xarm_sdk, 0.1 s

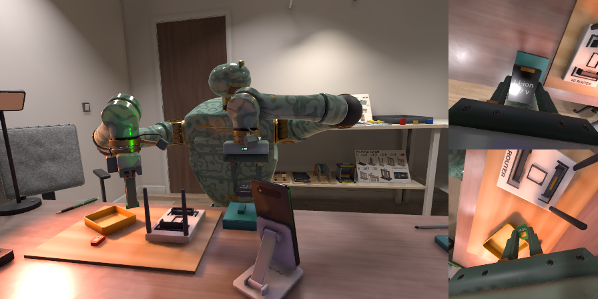R 667 -162 85, 1 0 -100, 79 62 1, 19. L 574 111 92, 0 -1 -100, 0 -100 1, 49. Base. Camera 1174 176 301, -97 -19 -17, -19 98 -4
right.set_servo_cartesian([667.0, -161.6, 85.2, 179.6, 0.6, 128.0])
right.set_gripper_position(145)
left.set_servo_cartesian([573.8, 111.2, 91.7, 179.7, 0.0, 0.0])
left.set_gripper_position(379)
base.move(0.0, 0.0, 0.0)

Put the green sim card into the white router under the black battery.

right.set_servo_cartesian([656.8, -118.3, 84.8, 179.5, 0.3, 150.5])
right.set_gripper_position(60)
left.set_servo_cartesian([573.8, 111.2, 92.0, 179.7, 0.0, 0.1])
left.set_gripper_position(270)
base.move(0.0, 0.2, 0.0)
